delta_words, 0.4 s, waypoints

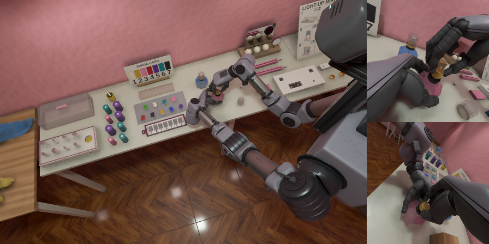R 95 1056 687, -11 99 -1, -99 -11 -10, 21, tips 15 28 124, 22 65 126, 5 64 125, -11 40 64, -27 38 58. L 93 1111 687, 83 47 29, 33 0 -95, 61, tips 15 -8 124, 24 -85 125, 5 -84 125, -12 -42 56, -28 -39 51. Base. Camera 1148, -8 90 43, 100 9 0

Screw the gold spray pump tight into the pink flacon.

R right 0 ccw 33 open 8t500496500i501502500m500503501r500500501l500500501 L right 0 tipaway 0 close 15t501477497i499510499m500512498r500500500l500500501 B500500500
